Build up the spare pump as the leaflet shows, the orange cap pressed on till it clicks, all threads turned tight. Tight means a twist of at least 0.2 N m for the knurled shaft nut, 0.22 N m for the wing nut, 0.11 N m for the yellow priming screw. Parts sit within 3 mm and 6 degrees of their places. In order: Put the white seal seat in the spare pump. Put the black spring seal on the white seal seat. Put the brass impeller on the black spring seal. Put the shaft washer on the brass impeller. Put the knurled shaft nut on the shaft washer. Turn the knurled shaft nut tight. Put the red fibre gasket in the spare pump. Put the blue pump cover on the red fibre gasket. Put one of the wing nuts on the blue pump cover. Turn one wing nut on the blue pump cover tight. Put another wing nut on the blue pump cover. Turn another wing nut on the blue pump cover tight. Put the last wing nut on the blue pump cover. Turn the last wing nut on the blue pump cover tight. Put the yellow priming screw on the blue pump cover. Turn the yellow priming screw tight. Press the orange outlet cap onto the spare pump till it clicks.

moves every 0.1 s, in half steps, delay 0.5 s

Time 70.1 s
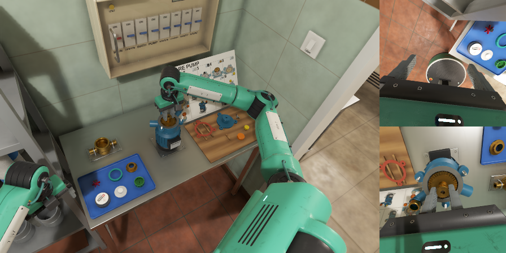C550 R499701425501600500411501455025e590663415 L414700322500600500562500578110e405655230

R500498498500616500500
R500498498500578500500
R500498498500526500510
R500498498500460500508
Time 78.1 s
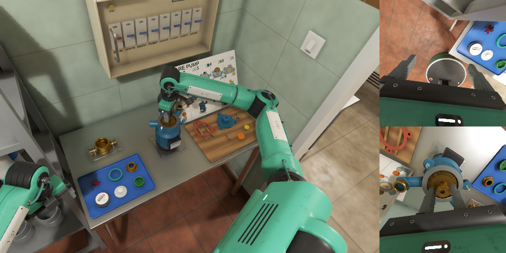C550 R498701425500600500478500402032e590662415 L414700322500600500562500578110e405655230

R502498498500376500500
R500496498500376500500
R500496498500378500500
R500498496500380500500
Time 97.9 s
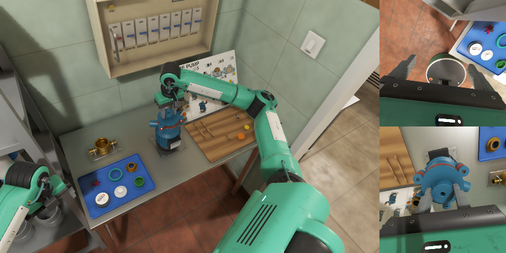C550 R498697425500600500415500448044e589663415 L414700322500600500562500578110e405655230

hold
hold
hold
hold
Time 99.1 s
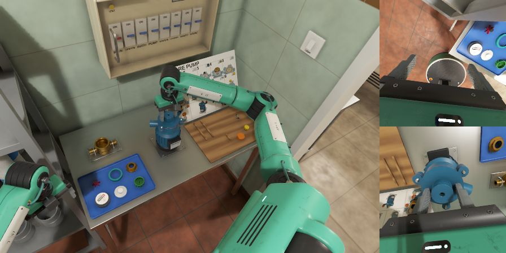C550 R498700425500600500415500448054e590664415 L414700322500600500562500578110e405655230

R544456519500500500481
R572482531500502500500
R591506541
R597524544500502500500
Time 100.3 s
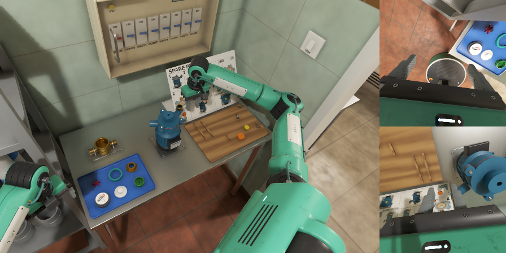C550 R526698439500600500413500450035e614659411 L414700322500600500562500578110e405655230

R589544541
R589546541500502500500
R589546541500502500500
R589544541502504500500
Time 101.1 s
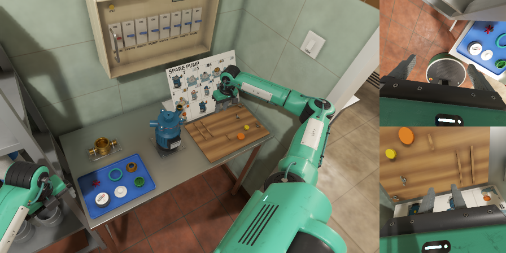C550 R564719457500600500411500454035e637654400 L414700322500600500562500578110e405655230

R544544519
R521528508
R506510501
hold
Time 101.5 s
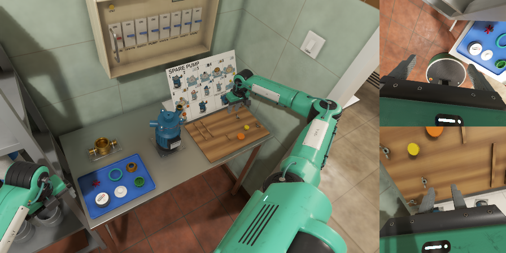C550 R582729467500600500410500456035e642652397 L414700322500600500562500578110e405655230

hold
hold
hold
hold
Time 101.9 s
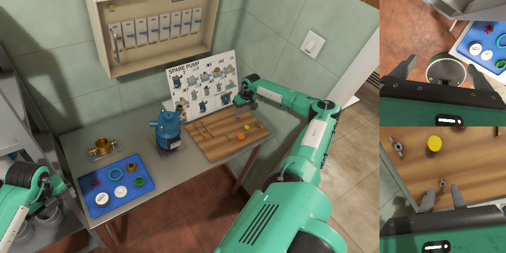C550 R593738472499600499410499457035e641653397 L414700322500600500562500578110e405655230

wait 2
R498512498
R496526498
R498534496
R498532498
R500520498
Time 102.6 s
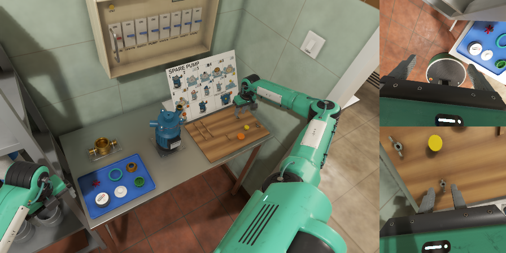C550 R593738472500600500410500457035e641653398 L414700322500600500562500578110e405655230

hold
R502498496
R500498496502500500465
hold
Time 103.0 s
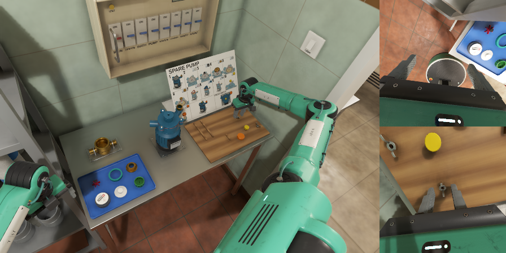C550 R592744472500600500410500457035e640655398 L414700322500600500562500578110e405655230

hold
hold
hold
hold
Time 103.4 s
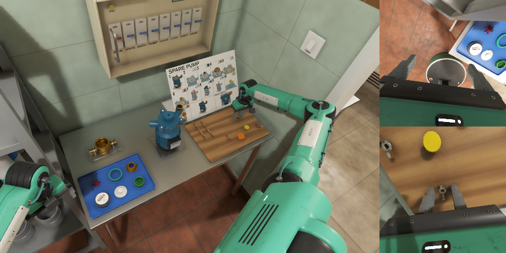C550 R592746472500600500410500457035e639656399 L414700322500600500562500578110e405655230

R495474494
R487450489500498500500
R463440476500488500500
R440442462500476500500
R423444454500468500500
R418446452498466500500
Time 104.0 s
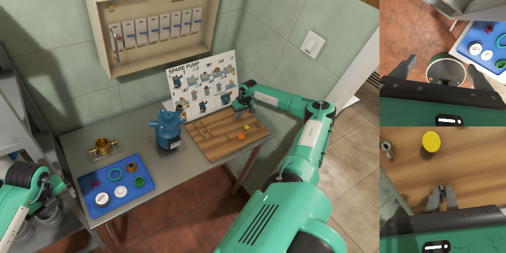C550 R592746472500600500410500457014e639656399 L414700322500600500562500578110e405655230

R416448451498466500500
R416448449500466500500
R416448449500466500500
R416448449500466500500
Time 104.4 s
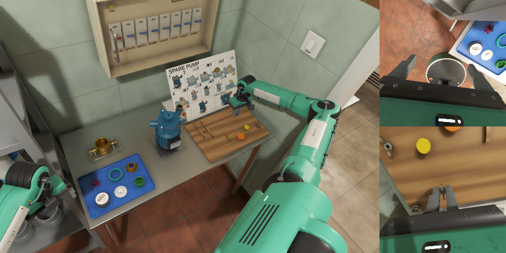C550 R585736468500600501414500449014e641653398 L414700322500600500562500578110e405655230

R418448450500466500500e463508526
R416448451500466500500
R416446451498466500500
R418450448498466500500
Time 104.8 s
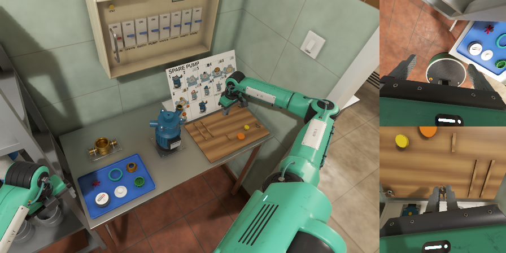C550 R568725458500600500429500429014e639654399 L414700322500600500562500578110e405655230

R418448448500466500500
R418448448500466500500
R416446451500466500500
R416448451500466500500
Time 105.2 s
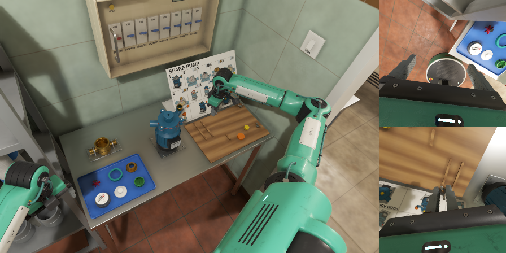C550 R550714447500600501449501414014e633656403 L414700322500600500562500578110e405655230

R416450449500466500500
R416452447500468500500
R414464447500468500500
R410478445500466500500
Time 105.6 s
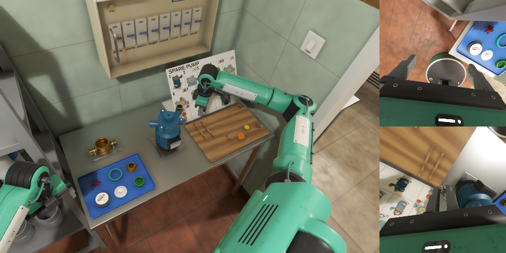C550 R533703437500600500472500404014e621658408 L414700322500600500562500578110e405655230

R407492444500466500500
R412506447500468500500e412494507
R438526462500474500500e444488504
R468540479500482502500e474498501
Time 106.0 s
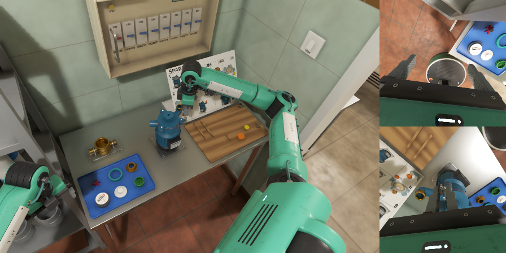C550 R515693426500600500497500400014e605660413 L414700322500600500562500578110e405655230

R491534491
R500516496
hold
hold
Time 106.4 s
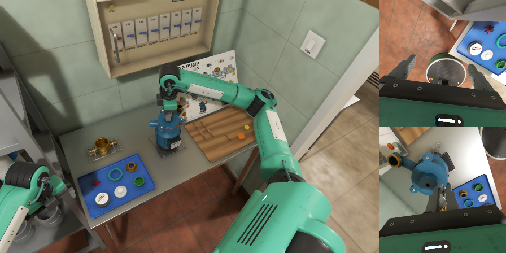C550 R496692415501600500521500402014e586660416 L414700322500600500562500578110e405655230

hold
hold
hold
hold
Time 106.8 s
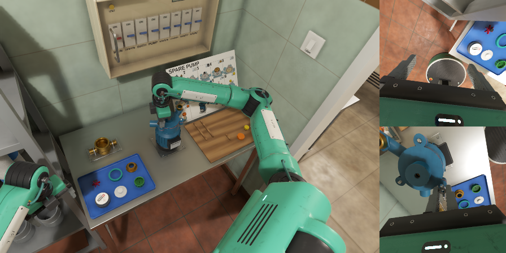C550 R492698412500600500529500404014e583660416 L414700322500600500562500578110e405655230

R502498498
hold
R502498498
hold
R502498498
hold
R502502498
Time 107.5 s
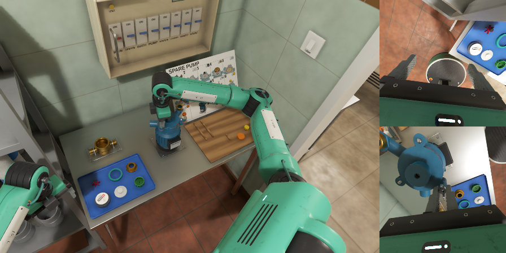C550 R492698412500600500529500404014e583660416 L414700322500600500562500578110e405655230

R502506498
R502510498
R502510498
R502508498
R502506498
hold
R502500498
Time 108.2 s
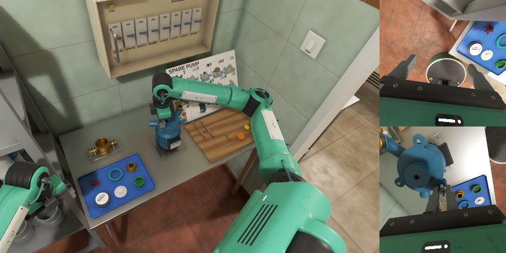C550 R492699412500600500529500404014e584660416 L414700322500600500562500578110e405655230

hold
hold
R502500498500540500500
R502500498500582500500
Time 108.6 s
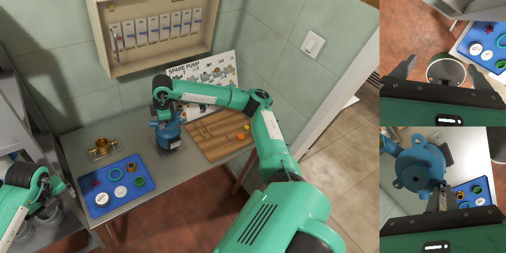C550 R492701412500600500529500404014e584661416 L414700322500600500562500578110e405655230

R502500498500602500500
R502500498500604500500
R502500498498602500500
R502500498498602500500
R502500498500602500500e496500500
R502500498500602500500
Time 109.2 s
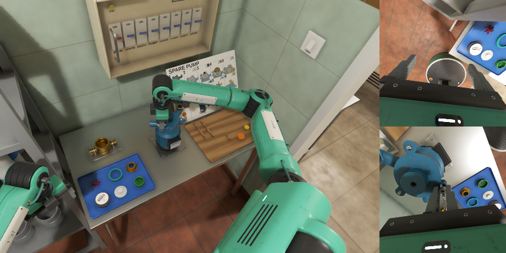C550 R492701412500600500501500400014e584662416 L414700322500600500562500578110e405655230

R502500498500602500500
R502500498500596500500
R502500498498568500500
R502500498498534500510
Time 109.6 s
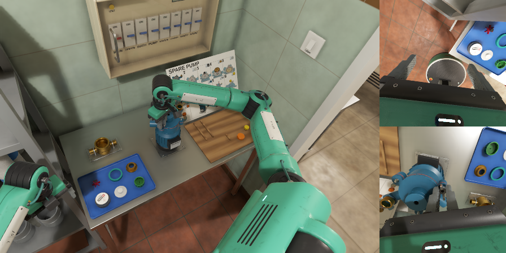C550 R492701412500600500433500426014e584663415 L414700322500600500562500578110e405655230

R502500498500512500508
hold
hold
R500496498
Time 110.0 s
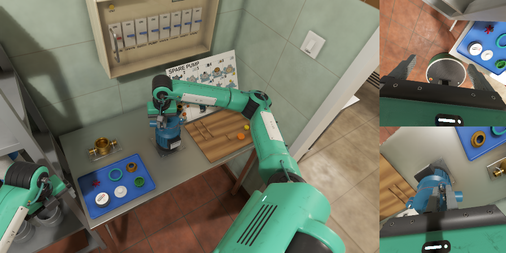C550 R492701412500600501401500490014e584663415 L414700322500600500562500578110e405655230

R494488499
R487480495500500500514
R486484477
R484492460
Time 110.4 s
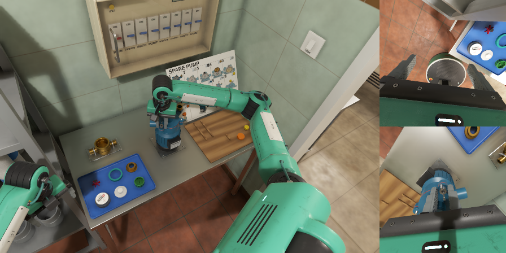C550 R492702412500600500400500506022e584664415 L414700322500600500562500578110e405655230

R472498465
R462498484
R463498512
R471500533
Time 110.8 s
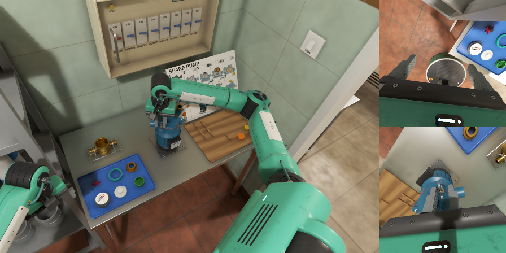C550 R491699412500600500400500506022e582663415 L414700322500600500562500578110e405655230

R491500547
R510498551
R527498541
R539498524
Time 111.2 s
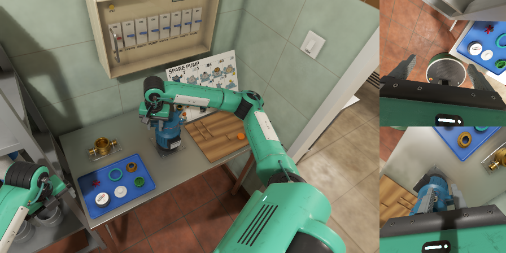C550 R484699407500600500400500505036e576663415 L414700322500600500562500578110e405655230

R542498498
R539498474
R523498453
R506498445
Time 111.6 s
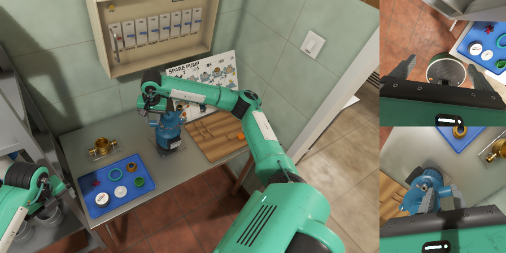C550 R483699417500600500400500506035e574663415 L414700322500600500562500578110e405655230

R484498447
R467498459
R458498486
R461498510
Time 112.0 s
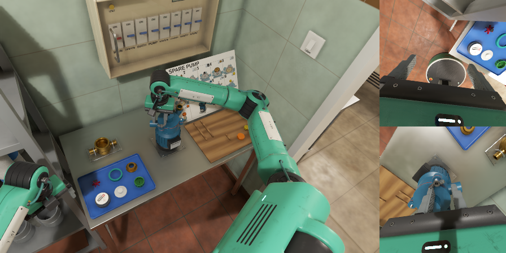C550 R490699416500600500400500506035e581663415 L414700322500600500562500578110e405655230

R473498533
R489498545
R510498551
R525498544
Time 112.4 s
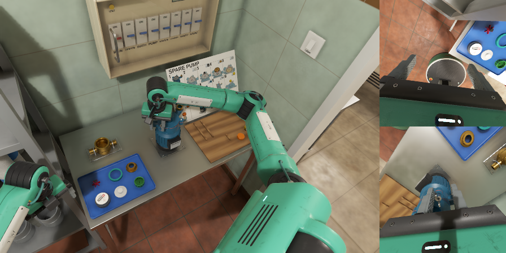C550 R487699407500600500400500505036e579664415 L414700322500600500562500578110e405655230

R539498524
R544498499e538496502
R537498474e530496501
R525498455e516498500
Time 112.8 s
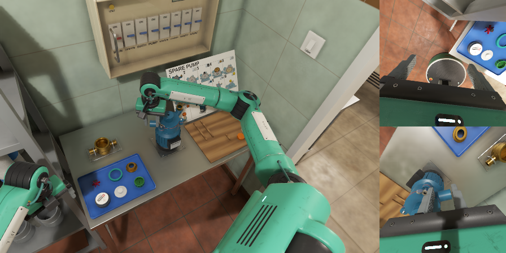C550 R482699414500600500400500506036e573664415 L414700321500600500562500578110e405655230

R504500445
R486500445
R470498461
R460498482
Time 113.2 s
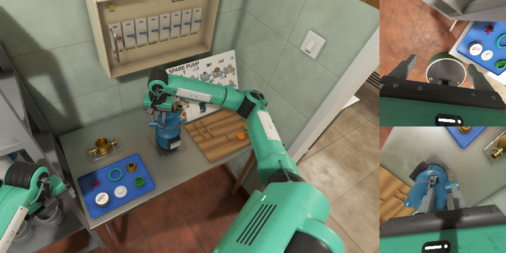C550 R489699418500600500400500506035e580663415 L414700322500600500562500578110e405655230

R461498510
R469498531
R487498546
R508498551
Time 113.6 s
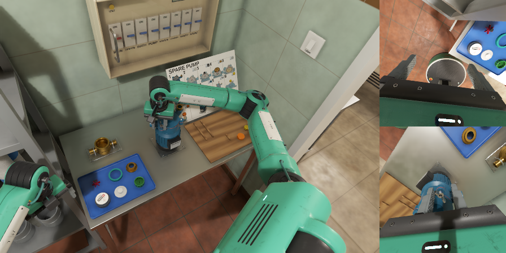C550 R489700408500600500400500505036e581663415 L414700322500600500562500578110e405655230

R527498543
R539498526
R542498500
R540498478
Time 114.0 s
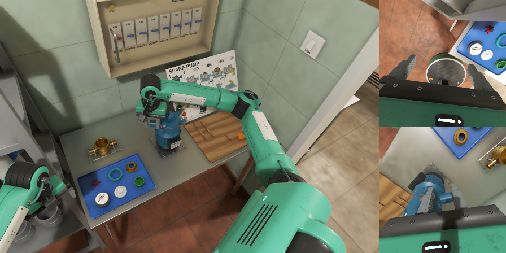C550 R482700411501600500400501506036e573663415 L414700322500600500562500578110e405655230

R526498457
R506498445
R484498445
R469498457
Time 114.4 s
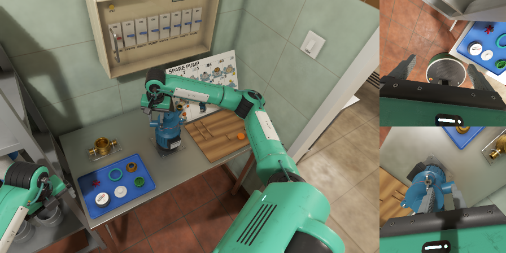C550 R486700419500600500400500506035e577663415 L414700322500600500562500578110e405655230

R460498484
R461498508
R471498531
R487498546
